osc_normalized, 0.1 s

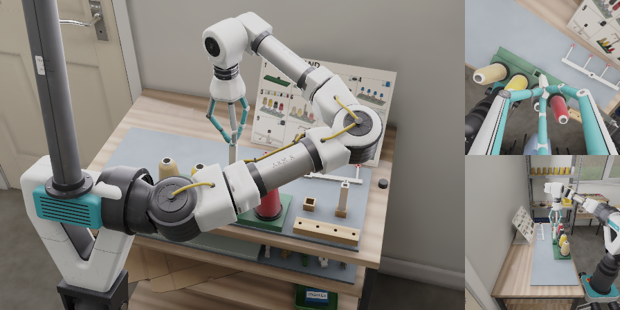R 442 -211 201, 0 -2 -100, -3 -100 2, 6, tips 0 -5 199, 12 7 199, -8 5 199. Base. Camera -555 -523 1103, 70 22 -68, 26 -96 -4

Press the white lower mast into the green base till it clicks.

[-0.002, 0.007, -0.007, 0.000, 0.000, 0.000, 0.96, 0.000, 0.000, 0.000, 0.000, 0.000, 0.000, 0.000, 0.000, 0.000, 0.000, 0.000, 0.000]
